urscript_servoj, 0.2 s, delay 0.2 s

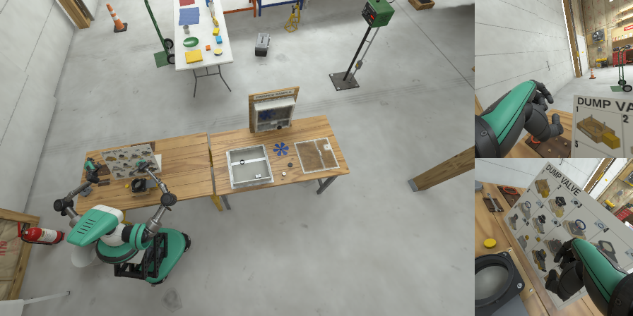R joints 117 33 -89 83 105 -58 7, 603 -2 139, -9 16 -98, 69 72 5, 8, tips 18 31 106, 18 64 108, 6 43 74, -10 40 66, -21 39 60. L joints 108 63 -70 120 26 -102 99, 595 324 271, 66 18 -73, -38 -75 -54, 13, tips 17 -27 106, 17 -67 108, 7 -44 74, -10 -40 66, -21 -39 60. Torso joints 154. Base. Camera -25 -989 1757, 44 10 -89, 10 -99 -7
servoj([2.0393, 0.5700, -1.5616, 1.4572, 1.8363, -1.0083, 0.1298]) # right
rq_move(234) # right
set_thumb([0.018, 0.031, 0.106]) # right
set_index([0.018, 0.064, 0.108]) # right
set_middle([0.006, 0.043, 0.074]) # right
set_ring([-0.010, 0.040, 0.066]) # right
set_little([-0.021, 0.039, 0.060]) # right
servoj([1.8922, 1.1010, -1.2190, 2.0885, 0.4513, -1.7804, 1.7303]) # left
rq_move(220) # left
set_thumb([0.017, -0.027, 0.106]) # left
set_index([0.017, -0.067, 0.108]) # left
set_middle([0.007, -0.044, 0.074]) # left
set_ring([-0.010, -0.040, 0.066]) # left
set_little([-0.021, -0.039, 0.060]) # left
set_torso([0.154])
set_base([0.000, 0.000, 0.0000])

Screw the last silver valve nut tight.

servoj([1.8739, 0.5858, -1.4570, 1.4513, 2.0650, -1.1174, -0.4428]) # right
set_index([0.017, 0.064, 0.108]) # right
set_ring([-0.010, 0.040, 0.065]) # right
servoj([1.8904, 1.1011, -1.2203, 2.0883, 0.4502, -1.7792, 1.7317]) # left
set_thumb([0.017, -0.027, 0.107]) # left
set_base([0.000, 0.000, -0.0004])
